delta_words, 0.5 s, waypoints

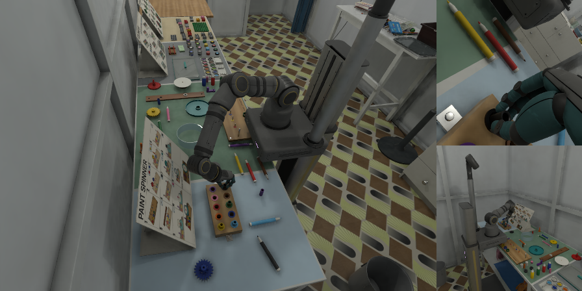R 66 810 514, 3 100 -3, 94 -1 33, 8, tips 13 28 104, 20 49 105, 5 50 105. Base. Camera 858, 4 74 67, 100 -5 0

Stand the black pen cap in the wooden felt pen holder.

R down 1 open 15t500492500i500509500m500510500 B500500500
